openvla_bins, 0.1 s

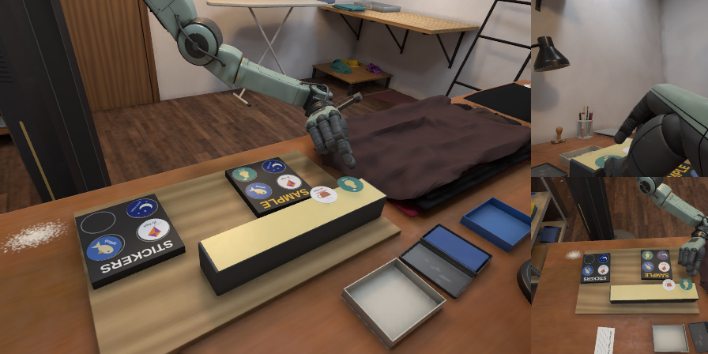R 178 -40 677, 31 88 -35, -44 -19 -88, 12, tips 19 34 148, 20 78 150, 8 53 89, -13 48 80. Base. Camera 457, 6 -82 -58

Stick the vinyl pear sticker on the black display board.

128 133 130 127 128 127 27 128 128 128 128 128 128 128 128 128 128 128 128 128 128 128
